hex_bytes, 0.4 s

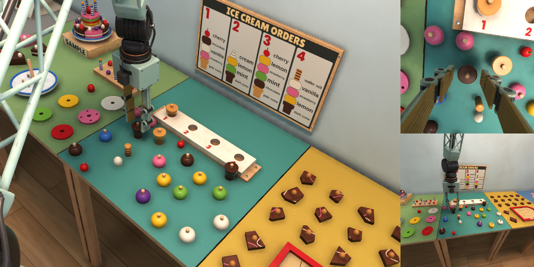R -134 808 931, 0 100 0, 76 0 -65, 59. Camera 883, 6 67 74, 100 -9 0

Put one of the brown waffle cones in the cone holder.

7FE8058C1800800800A8F
